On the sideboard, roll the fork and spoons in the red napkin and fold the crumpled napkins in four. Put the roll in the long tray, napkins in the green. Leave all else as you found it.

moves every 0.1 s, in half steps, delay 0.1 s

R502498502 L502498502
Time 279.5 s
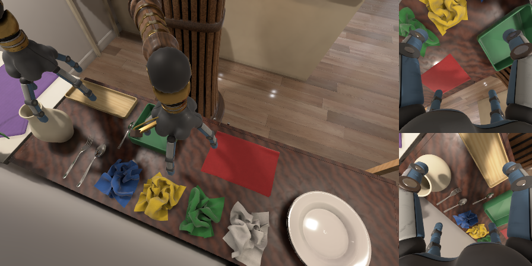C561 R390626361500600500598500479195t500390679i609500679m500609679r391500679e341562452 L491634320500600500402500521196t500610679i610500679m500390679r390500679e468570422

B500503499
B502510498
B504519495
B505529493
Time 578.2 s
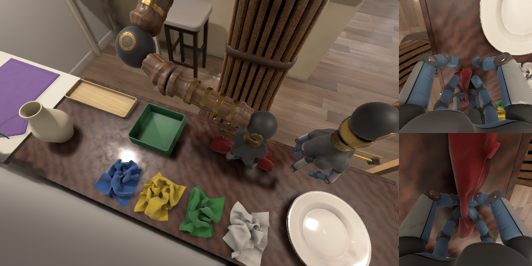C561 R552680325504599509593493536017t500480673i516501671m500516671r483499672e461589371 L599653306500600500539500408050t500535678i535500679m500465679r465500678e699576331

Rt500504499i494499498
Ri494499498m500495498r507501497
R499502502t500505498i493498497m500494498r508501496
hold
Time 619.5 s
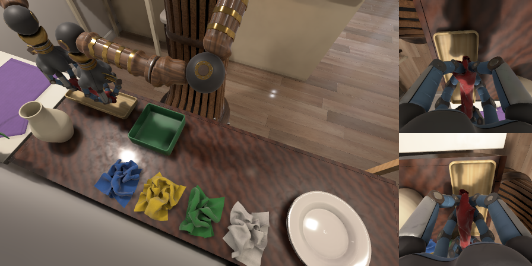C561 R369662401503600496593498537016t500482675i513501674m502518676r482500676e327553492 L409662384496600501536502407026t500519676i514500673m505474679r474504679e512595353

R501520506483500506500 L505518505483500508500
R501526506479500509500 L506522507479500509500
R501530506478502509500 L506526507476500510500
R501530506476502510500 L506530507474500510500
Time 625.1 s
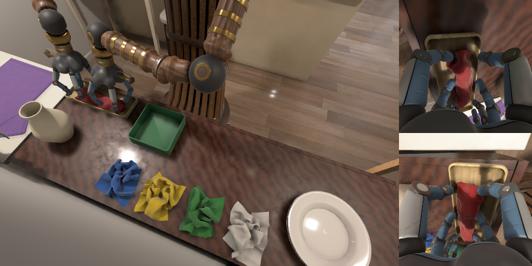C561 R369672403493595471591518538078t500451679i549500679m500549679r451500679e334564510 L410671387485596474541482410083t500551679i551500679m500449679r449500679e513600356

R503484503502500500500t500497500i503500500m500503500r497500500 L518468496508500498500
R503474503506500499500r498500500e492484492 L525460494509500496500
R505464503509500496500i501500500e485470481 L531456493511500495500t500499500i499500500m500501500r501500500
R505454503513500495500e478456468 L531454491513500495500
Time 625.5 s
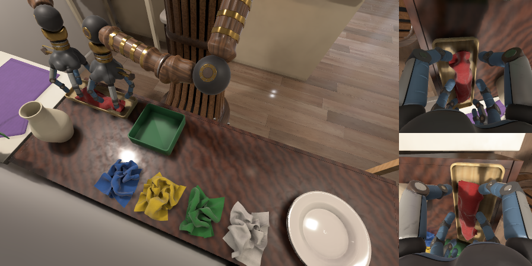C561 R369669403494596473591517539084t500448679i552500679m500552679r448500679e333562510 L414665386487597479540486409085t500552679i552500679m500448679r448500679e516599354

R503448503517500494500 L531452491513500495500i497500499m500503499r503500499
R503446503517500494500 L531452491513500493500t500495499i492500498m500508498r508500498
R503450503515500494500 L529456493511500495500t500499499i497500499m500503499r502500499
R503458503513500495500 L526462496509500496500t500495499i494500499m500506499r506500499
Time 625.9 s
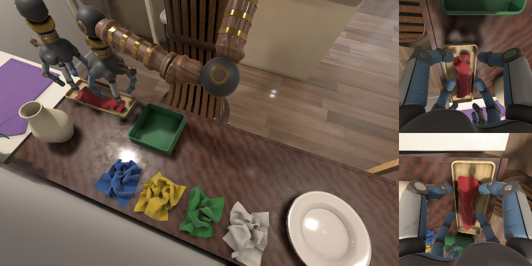C561 R370657404499599485591507540085t500447679i553500679m500552679r448500679e329551503 L421654384491599490540494408077t500549678i547500678m500453678r453500678e522597350

R505468503509500496500 L519472495507500496500t500501501i503500501m500497501r497500501e506486488
R503480503505500497500 L514482497505500497500
R502490501 L508490498
R502494500502500500500
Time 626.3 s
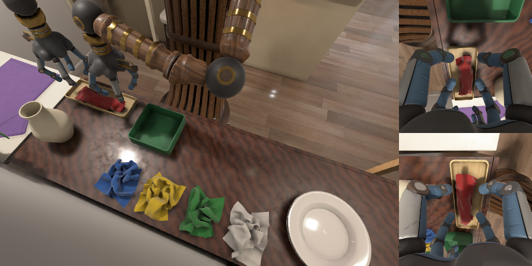C561 R370651405502600491592502540085t500447679i553500679m500552679r448500679e327544499 L425648383493600495539498408078t500549679i548500679m500452679r451500678e525595348

L502498501t500501500i501500500
hold
hold
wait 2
R506498501 L506498501
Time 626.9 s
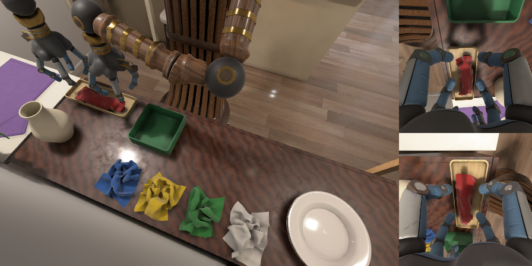C561 R370651405502600492592502540085t500447679i553500679m500552679r448500679e327543498 L425648383494600495539498408080t500550679i550500679m500451679r451500678e525595348

hold
hold
L502500500
hold
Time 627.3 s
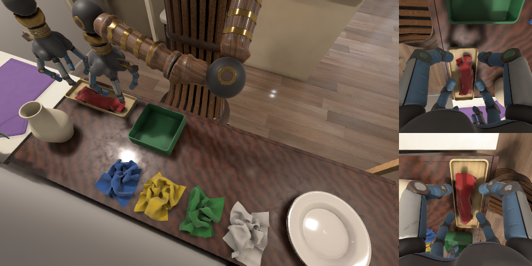C561 R370651405502600492592502540085t500447679i553500679m500552679r448500679e326544498 L425648383494600495539498408080t500550679i550500679m500451679r451500678e525595348

B500501500
B500506500
B500516500
B500527500
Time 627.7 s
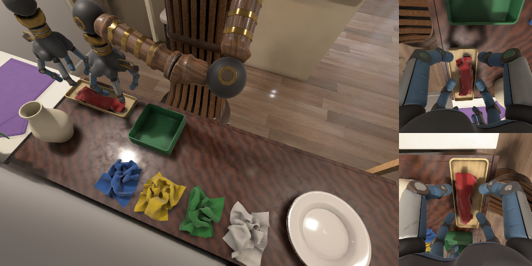C561 R371651404502600492592501540085t500447679i553500679m500552679r448500679e327544498 L426648382494600495539498408080t500550679i550500679m500451679r451500678e526595347

B500538500
B500548501
B500555501
B500560501
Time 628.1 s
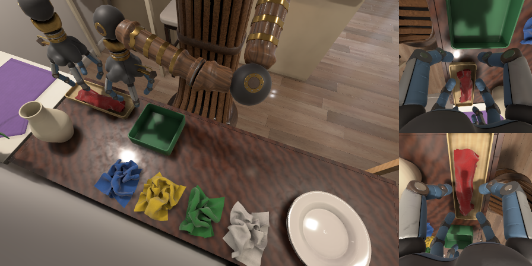C561 R389651397502600492591502540085t500447679i553500679m500552679r448500679e342544491 L444648375494600495540498408080t500550679i550500679m500451679r451500679e542595341

B500563500
B500563500
B500561501
B500557501
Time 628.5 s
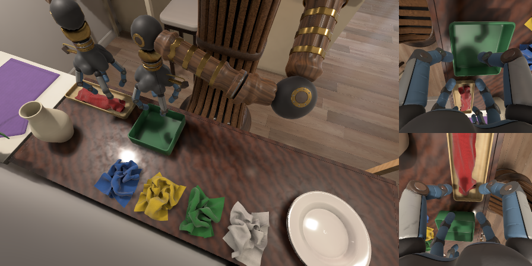C561 R416651387502600492591502540085t500447679i553500679m500552679r448500679e368544481 L471648365494600495540498408080t500550679i550500679m500451679r451500679e567595331

B500551500
B500544500
B500534501
B500523501
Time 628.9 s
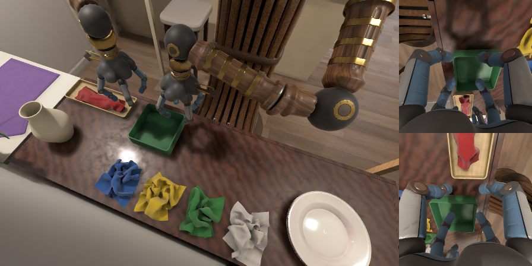C561 R436651378501600492591502540085t500447679i553500679m500552679r448500679e390544473 L491648357493600495540498408080t500550679i550500679m500451679r451500679e589595323

B500511500
hold
hold
hold
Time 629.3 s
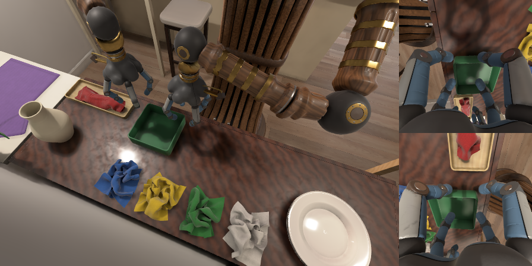C561 R440651377502600492591502541085t500447679i553500679m500552679r448500679e396543470 L495648355493600495540498408080t500550679i550500679m500451679r451500679e595595320

hold
hold
hold
hold
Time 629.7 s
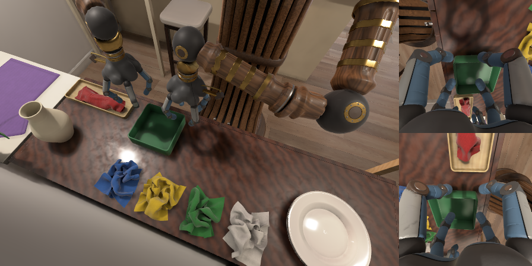C561 R440651377502600492591502541085t500447679i553500679m500552679r448500679e395544470 L495648355494600495540498408080t500550679i550500679m500451679r451500679e595595320

hold
R502498502 L502498502t500499500
R512498497 L511498495
R523496491i499500500m500499500 L522500487500498500500t500498500i499500500m500501500r501500500
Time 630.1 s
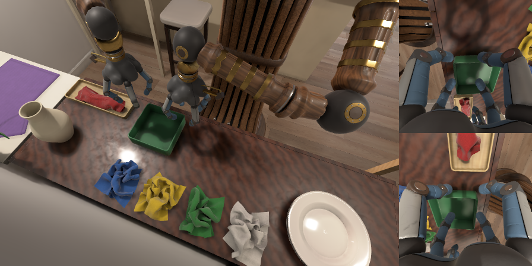C561 R440651377502600492591502540085t500447679i553500679m500552679r448500679e396544470 L495648355494600495540498408079t500550679i550500679m500451679r451500679e595595320

R539496481502500502500t500503499i494500499m500494498r505500499 L535502474502496500500t500497499i495500499m500505499r504500499
R553496472t500502500i498500500m500498500r502500500 L549502464502494498500t500498500i498500500m500502500r501500500
R566496465504500501500t500502500i497500499m500496499r503500500 L561502453502492498500t500498500i498500500m500502500r502500500
R573494461t500505499i493500498m500492498r507500498 L568502448502492498500t500495499i494500499m500506499r506500499
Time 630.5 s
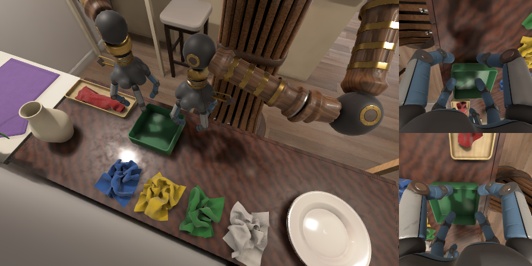C561 R449650372501600493591502540080t500449678i549500679m500549679r450500678e395547461 L504649348495600496543498410074t500547679i547500678m500453678r453500678e603595319

R577494460504502501500t500500501i499500500m500499500r500500501 L570502447503492497500t500498500i498500500m500502500r503500500
R577494460t500503499i496500499m500496499r504500499 L570502447503492497500t500498499i496500499m500504499r503500499
R577496460502500502500t500500501i501500501m500503501r499500501 L570502447501492496500t500500501i500500501m500500501r500500501
R577496460504500501500t500502500i498500500m500498500r503500500 L570502447501492496500i499500500m500501500r501500500e567488497
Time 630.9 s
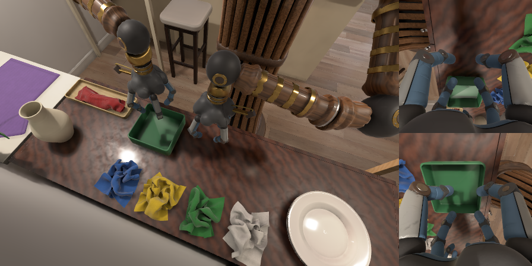C561 R466649362501600496592501540073t500452678i546500678m500545678r454500678e396553442 L519650336496600498549500413067t500544678i543500678m500457678r456500678e621596319

R577496458t500505499i494500499m500494499r507500499 L570502445503490497500t500496499i495500499m500505499r506500499e567486499
R576498454502500500500t500504500i498500501m500499501r502500501 L569504443503492497500t500496500i496500500m500503500r503500500
R573500453504504501500t500502500i498500500m500499500r502500500 L565506444501492496500m500502501r503500501
R569504450502506502500i501500501m500501501r500500501 L560510441501490496500t500499500i498500500m500502500r501500500
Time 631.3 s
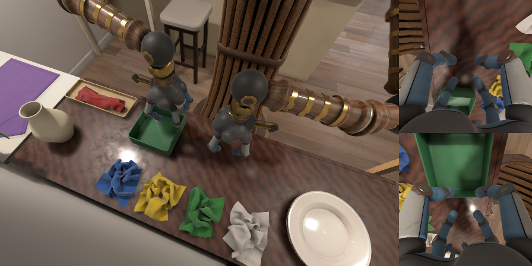C561 R482649352500600499592500539067t500456678i543500678m500542678r457500678e402559420 L534651323498600500554500416061t500540678i540500678m500460678r460500678e637594319

R563508445500508500500i499500500m500499500r502500500 L557516436503490497500t500499501i500500501m500501501r500500501
R560510441500512498500t500504499i494500498m500494498r506500498 L552518433506490499500t500499500i499500500m500502500r502500500
R558512440498514500500t500503500i498500500m500498500r502500500 L548522430506490499500t500495499i494500498m500506498r506500498
R555514436498514500500i497500499m500497499r503500499e550520431 L543524427506490499500t500498500i498500500m500502500r503500500
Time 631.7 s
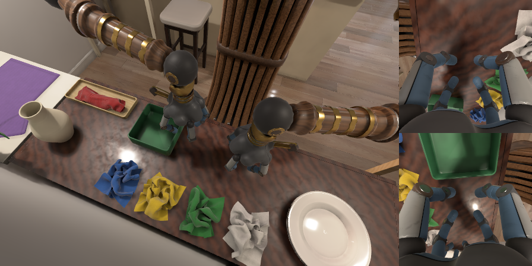C561 R496651339500600501595500531062t500458678i540500677m500540677r460500678e412566402 L546655309500600503561503421058t500539679i539500678m500461679r461500679e648592321

R553516437498514498500t500500501i501500501m500502501r499500501e551518435 L541526427504488501500t500498499i497500499m500503499r503500499
R553514437498514498500t500503501i498500501m500498501r502500501 L539526428504488501500t500500501i501500501m500499501r499500501
R554514439498514500500t500504500 L539526430504490499500t500499500i499500500m500501500r501500500
R552514439498514500500t500501500i499500500m500499500r502500500 L538524432504490499500t500496498i494500498m500506498r505500498
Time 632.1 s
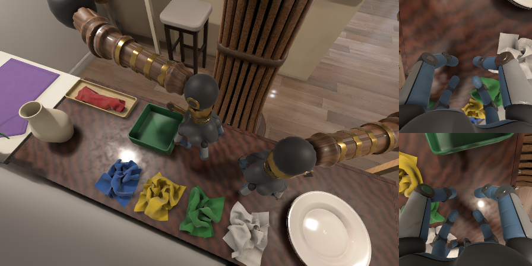C561 R509655324500600501598500521059t500460679i539500678m500539678r461500679e424570387 L555661292500600508567506426053t500537679i536500678m500464678r464500678e653592322

R547514444498512500500t500505498i493500498m500493498r507500497 L533522437504490499500t500499500i501500500m500499500r499500500
R539510454498510498500t500501500i499500500m499500500r501500500 L529520446504492499500t500497499i497500499m500503499r503500499
R524506470498508498500t500504499i495500499m500495499r505500499 L519514465t500495499i493500498m500507498r507500498
R513504485t500506498i491500497m500491497r509500497 L510506481500496500500t500501501i502500501m500499501r498500501
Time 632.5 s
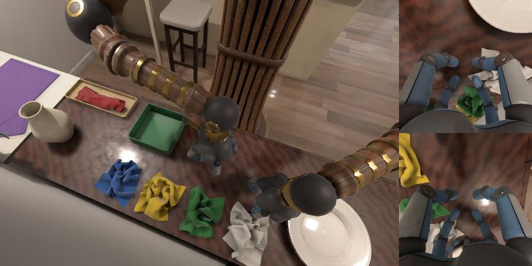C561 R519658312500600501599500512052t500464678i536500678m500536678r465500678e436574376 L563666278500599513572509431047t500534678i534500677m500467677r466500677e654590322

R505500495t500500501i500500501m500500501r500500501 L503500495t500498500i498500500m500503500r502500500
Rt500502499i497500499m500497499r503500499 Lt500504502i505500503m500495503r496500503
Rt500496502i506500503m500505503r494500503 Li503500502m500496502
Lt500503501m500496501r497500501
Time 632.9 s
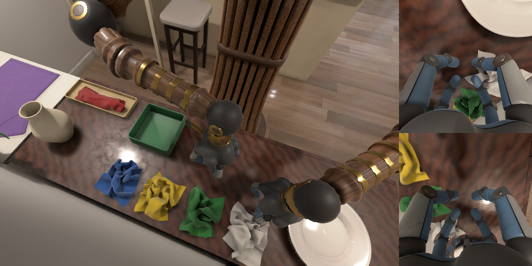C561 R520658311500600501599500511045t500467677i532500677m500532677r469500677e438574374 L563667277499599513573509432047t500533678i533500678m500467678r466500678e653590322

hold
Rm500502500r498500500
R497498503 L498498502
R495498503 L497496503
hold
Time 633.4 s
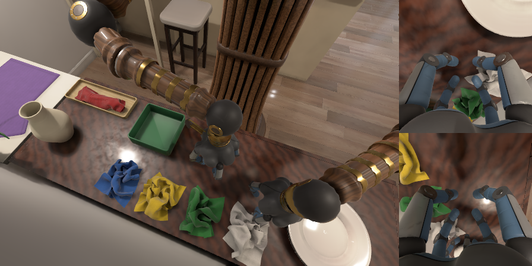C561 R520658311500600500599500511052t500464679i536500679m500536679r464500679e438574374 L563667277499599512573509432051t500535679i535500679m500465679r465500679e653590322

L498498502
hold
hold
L498504502
L500514500e491498496
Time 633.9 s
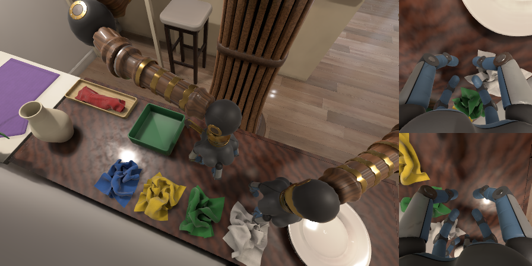C561 R519658311500600500599500511053t500464679i536500679m500536679r464500679e438574375 L563667277499599512573509432051t500535679i535500679m500465679r464500679e653590322

L502528498
L501536496
L501538496
L499534496
